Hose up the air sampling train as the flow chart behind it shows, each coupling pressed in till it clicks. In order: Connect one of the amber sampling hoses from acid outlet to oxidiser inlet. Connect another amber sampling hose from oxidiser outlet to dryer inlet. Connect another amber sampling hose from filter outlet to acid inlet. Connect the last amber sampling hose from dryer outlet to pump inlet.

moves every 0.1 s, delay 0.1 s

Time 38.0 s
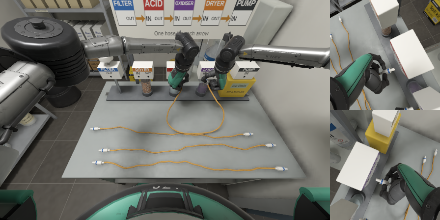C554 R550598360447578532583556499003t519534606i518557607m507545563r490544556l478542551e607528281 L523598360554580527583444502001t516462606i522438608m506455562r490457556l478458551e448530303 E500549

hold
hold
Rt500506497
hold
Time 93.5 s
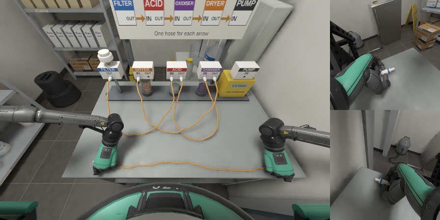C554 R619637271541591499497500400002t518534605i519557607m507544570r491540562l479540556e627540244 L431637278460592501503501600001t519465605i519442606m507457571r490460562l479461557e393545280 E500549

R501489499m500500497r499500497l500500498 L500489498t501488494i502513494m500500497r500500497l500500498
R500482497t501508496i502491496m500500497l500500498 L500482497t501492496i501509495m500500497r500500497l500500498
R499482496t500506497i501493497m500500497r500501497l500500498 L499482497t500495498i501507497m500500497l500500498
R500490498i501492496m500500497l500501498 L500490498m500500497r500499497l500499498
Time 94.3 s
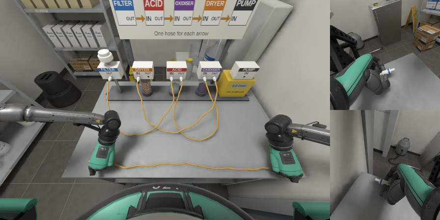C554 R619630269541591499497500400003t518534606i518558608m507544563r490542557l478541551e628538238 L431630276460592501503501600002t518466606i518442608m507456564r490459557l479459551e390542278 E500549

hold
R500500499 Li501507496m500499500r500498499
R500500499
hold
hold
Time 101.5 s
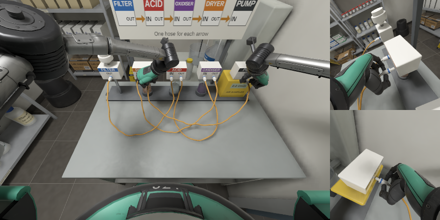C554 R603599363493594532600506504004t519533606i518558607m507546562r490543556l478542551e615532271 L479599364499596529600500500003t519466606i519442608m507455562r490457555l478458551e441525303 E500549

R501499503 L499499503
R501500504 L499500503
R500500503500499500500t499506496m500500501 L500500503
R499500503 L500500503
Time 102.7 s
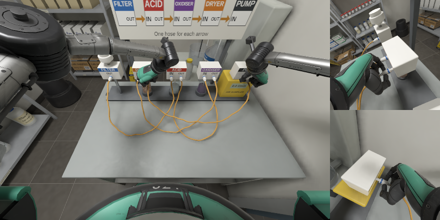C554 R603599365493595531600506506003t518534606i519558607m507546563r490543556l478542551e614532273 L479599366500596528600501499003t519466606i519442608m507455562r490457555l478458551e442526303 E500549

R496500511t502519488i504481487 L499499511t503477486i504521485
R495500513t503521487i504479485 L500500513
R494501513i505479486 L501501513
R494500514t503520488 L501501514
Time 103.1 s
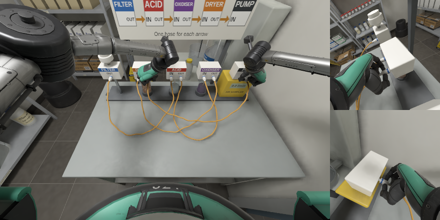C554 R603599368493595531600506505002t517535605i518558607m507546563r490543556l478542551e613533276 L479599369500596528600501499001t517465605i518442607m507455563r490457555l478458551e444527304 E500549

R493501514 L501502514
L501502514
hold
Lt504479487
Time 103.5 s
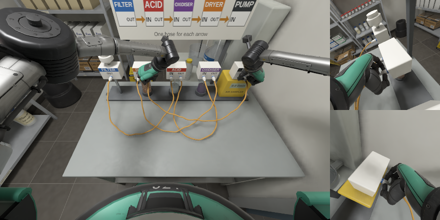C553 R602599370493595532600506505001t517536605i518558607m507546563r490543556l478542551e611533278 L479599371499596528600501500001t517464605i518441607m507455563r490457555l478458551e445528305 E500549

hold
L500501509
R496500506 L500500505
R499500501 L500500501
R500500499 L499500499
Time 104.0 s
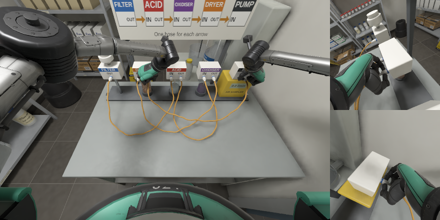C554 R603599369493595532600506505002t518536605i518558607m507546563r490543556l478542551e612533277 L479599370500596528600501500001t517464605i518442607m507455563r490457555l478458551e445527304 E500549

R500499498 L499500498
L499500498
hold
Lt502482490i504518489m500500499l500500499
hold
Lt502480488i505520487
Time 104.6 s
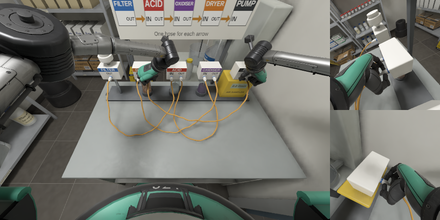C554 R603599367493595531600506506002t519535605i518558607m507546563r490543556l478542551e613533274 L479599368500596528600501499001t518465605i518442608m507455563r490457555l478458551e443526303 E500549

Rt502520489i505480487 Lt502479487i505521486
Rt500510495i502489495 Lt501489494i502511494
R500499500t500499500i500499500 L499500499t500501500i500501500
Ri500501500 L499500500i500499500
Rt500499499i500501499 L500500500t500501500i500499500
Rt500498500i500501499 Lt500502499i500498499
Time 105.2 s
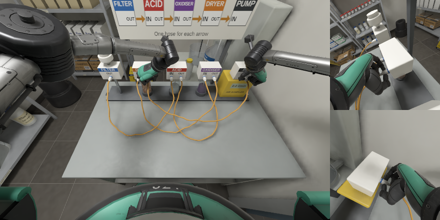C554 R603599368493595531600506506004t519534606i518560608m507546563r490543556l478542551e613533274 L479599368500596528600501499004t518466606i518440608m507455562r490457555l478458550e444526303 E500549

Rt500496501i500502499 Lt500503500i500497499
R500495497t499492500i499507499m500499505r500499502l500499501 L499495497t499508502i499492500m500501505r500501502l501502503
R500486494t499493500i499508500m500499506r500498506l501498505 L499486494t499508502i499493500m500501506r500502506l501503504
R502480486t499497500i499505500m500500506r500498504l500498504 L493480486t499504500i499496500m500499507r500502504l501502504
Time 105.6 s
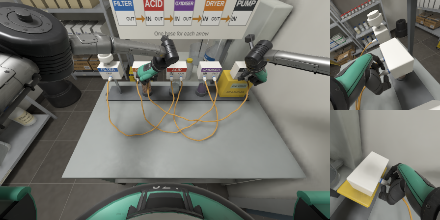C554 R603596366493595531600506506014t518526606i517566607m507545567r490542558l478541552e614532273 L479597367500596528600501499014t517474607i517433608m507456566r490458558l478460552e442525302 E500549

R503480475m500500506r500498506 L483480476t500500499m499500506r500502506l500501503
R503484470i500499500m500499505r500499505l501498503 L471483471m499500505r500501505l500500505
R503488471m500499504r500499505 L463488471m500501504
R503492474r500500502 L458493473m500501503l501500504
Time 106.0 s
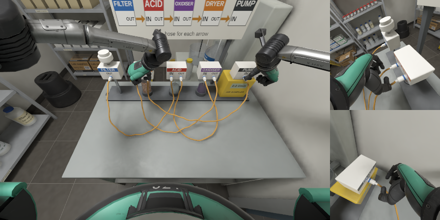C554 R604590355493595532600506506014t518526606i517567607m507544573r490540565l479538557e620530263 L468590357500596528600500499015t517474606i517432608m506456572r490460564l478461558e427517299 E500549

R503496476r500500501l500500501 L457496475r500500502
R504498477r500500501l500501501 L456498477
R504499478 L456499478
R504499479l500501501 L456499478
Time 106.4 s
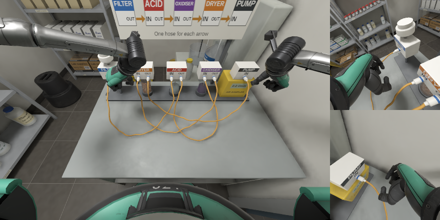C554 R606588346493595532600506506014t518526606i517567607m507544574r490540566l479538558e623531256 L452588348500596528600500499014t517473606i517432608m506457574r490460566l479461560e412515293 E500549

R504500479l500500501 L455501478
R504501480l500500501 L455502480e464500469
R503502481 L457501481e466503467
R503502483 L461501483e470506468
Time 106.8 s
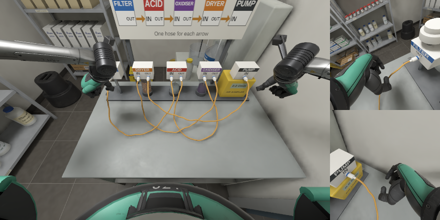C554 R607589338493595532600506506014t518526606i517567607m507544574r490540566l479539559e626532248 L432589339500596528600500499014t517473606i517432608m506457574r490460566l479461560e395515281 E500549

R503501486 L467501486e477505472
R502500491 L479501491e485504481
R501500496 L491501496
R500500500
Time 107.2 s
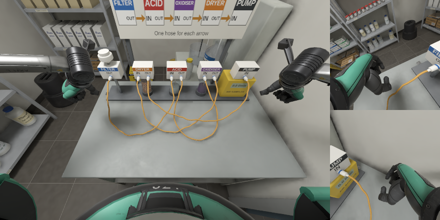C554 R608589333493595531600506506014t518526606i517567607m507544574r490540566l479539559e628533242 L421589334500596528600500499014t517473606i517432608m506457574r490460566l479461560e385517269 E500549

hold
hold
hold
hold
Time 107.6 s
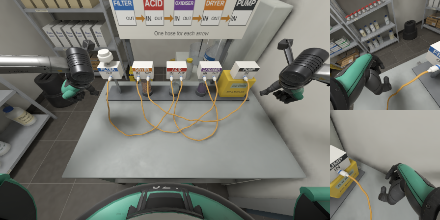C554 R608589332492595531600506506014t518526606i517567607m507544574r490540566l479539559e628533242 L420589334500596528600501499014t517473606i517432608m506457574r490460566l479461560e384517268 E500549

hold
hold
hold
hold
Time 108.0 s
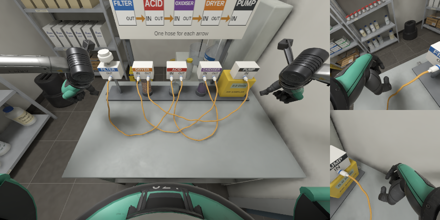C554 R608589333492595531600506506014t518526606i517567607m507544574r490540566l479539559e628533242 L420589334500596528600501499014t517473606i517432608m506457574r490460566l479461560e385517269 E500549

hold
hold
hold
hold
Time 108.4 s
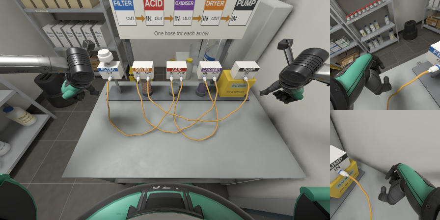C554 R608589333492595531600506506014t518526606i517567607m507544574r490540566l479539559e628533242 L420589334500596528600501499014t517473606i517432608m506457574r490460566l479461560e385517269 E500549

done
